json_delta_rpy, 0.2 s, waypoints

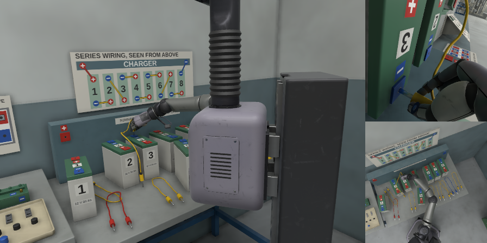R 572 -512 200, 73 -35 -59, 43 90 0, 5, tips 13 26 104, 13 49 105, 6 37 53, -8 37 46. Base. Camera -38 544 503, 31 -92 -22, -95 -31 -4

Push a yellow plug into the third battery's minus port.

{"arm": {"position": {"x": -0.7, "y": 0.7, "z": -3.1}, "rotation": {"roll": -0.1, "pitch": 0.0, "yaw": 0.0}, "grip": 0.00, "thumb": {"thumb_x": 1.9, "thumb_y": 11.0, "thumb_z": -3.1}, "index": {"index_x": 1.3, "index_y": -10.1, "index_z": -3.7}, "middle": {"middle_x": 0.0, "middle_y": 0.1, "middle_z": 0.0}, "ring": {"ring_x": 0.0, "ring_y": 0.1, "ring_z": 0.0}}, "base": {"forward": 0.1, "left": 0.1, "turn_left": 0.0}}
